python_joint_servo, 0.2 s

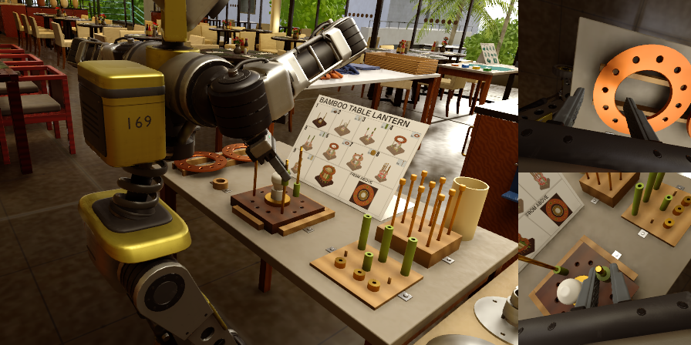R joints 110 -7 -120 122 -101 91 -15, 325 -50 905, 50 -40 -77, -62 -78 0, 18. L joints 100 101 -123 128 -106 72 -58, 260 396 832, 0 0 -100, 100 2 0, 60. Torso joints 396. Base. Camera -325 -745 1297, 58 72 -38, 79 -61 7
right.servo_j([1.916, -0.120, -2.094, 2.131, -1.754, 1.589, -0.254])
right.gripper.move(0.018)
left.servo_j([1.742, 1.754, -2.152, 2.231, -1.856, 1.265, -1.017])
left.gripper.move(0.060)
torso.move(0.396)
base.move(0.000, 0.000, 0.000)

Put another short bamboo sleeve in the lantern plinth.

right.servo_j([1.823, -0.169, -2.192, 2.080, -1.844, 1.550, -0.204])
right.gripper.move(0.000)
